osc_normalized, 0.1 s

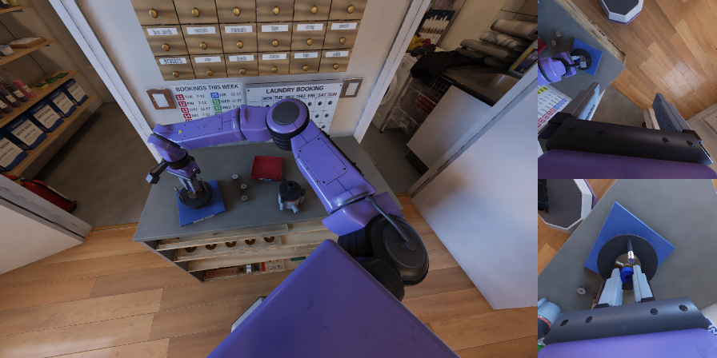R 591 -89 110, 0 0 -100, 89 45 0, 22. L 540 171 483, 0 0 -100, 0 100 0, 94. Base. Head -40 50. Camera 109 -49 630, 49 -41 -77, -64 -77 0

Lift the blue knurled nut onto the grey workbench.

[-0.002, -0.002, 0.005, 0.007, -0.001, 0.362, 1.00, 0.000, 0.000, 0.000, 0.000, 0.000, 0.000, -1.00, 0.000, 0.000, 0.000, 0.000, 0.000]
